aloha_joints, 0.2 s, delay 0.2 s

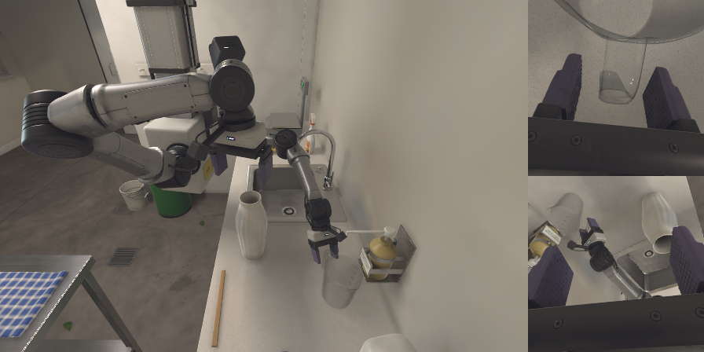R joints 11 134 9 102 -42 96 -61, 341 -438 558, 4 1 -100, -97 24 -3, 94. L joints 87 -17 -117 53 -80 36 7, 577 -250 99, 24 -47 -85, -89 -46 0, 60. Torso joints 448. Base. Camera 460 -853 831, -15 82 -55, 99 17 -1
[1.514, -0.289, -2.036, 0.917, -1.400, 0.626, 0.127, 0.64, 0.188, 2.340, 0.153, 1.778, -0.740, 1.677, -1.070, 1.00, 0.448, 0.000, 0.000, 0.000]

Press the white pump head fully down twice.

[1.681, -0.208, -2.016, 1.141, -1.408, 0.652, 0.269, 0.64, -0.069, 2.345, 0.325, 1.743, -0.827, 1.481, -1.016, 0.57, 0.448, 0.000, 0.000, 0.000]
